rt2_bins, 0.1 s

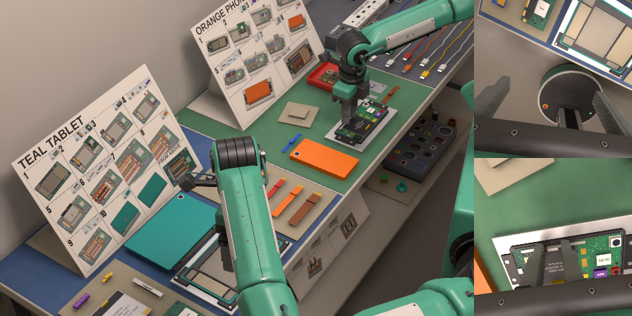R 457 -420 33, 1 0 -100, -27 -96 0, 22. L 511 246 227, 0 0 -100, 0 -100 0, 110. Base. Camera 137 1173 1318, 28 -70 -66, -94 -34 -4

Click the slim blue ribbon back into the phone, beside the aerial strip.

0 131 131 133 128 128 128 205 128 128 128 128 128 128 0 128 128 128
